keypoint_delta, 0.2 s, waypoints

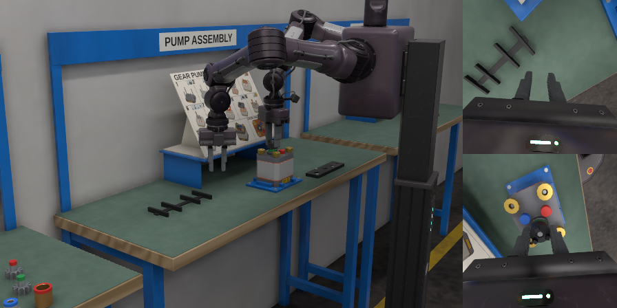R 142 446 1838, 0 100 0, 59 0 -81, 33. L -41 483 1669, 0 100 0, 99 0 13, 26. Base. Camera 1444, 0 26 97, 100 -1 0

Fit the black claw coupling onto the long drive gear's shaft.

R500500500492499511510499487 L500500500 B500500500
